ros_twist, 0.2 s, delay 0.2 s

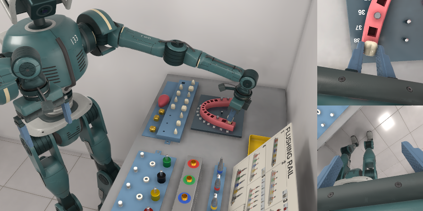R 358 -213 370, 0 0 -100, 0 -100 0, 110. L 546 472 77, -21 -4 -98, -19 98 0, 23. Base. Camera 997 -460 923, -54 58 -62, 74 67 -3

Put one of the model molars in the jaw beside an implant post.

right_twist: {linear: {x: 0.000, y: 0.000, z: 0.000}, angular: {x: 0.00, y: 0.00, z: 0.00}}
right_gripper: {position: 0.110}
left_twist: {linear: {x: -0.003, y: -0.002, z: -0.006}, angular: {x: 0.00, y: 0.00, z: 0.00}}
left_gripper: {position: 0.000}
cmd_vel: {linear: {x: 0.000, y: 0.000}, angular: {z: 0.00}}
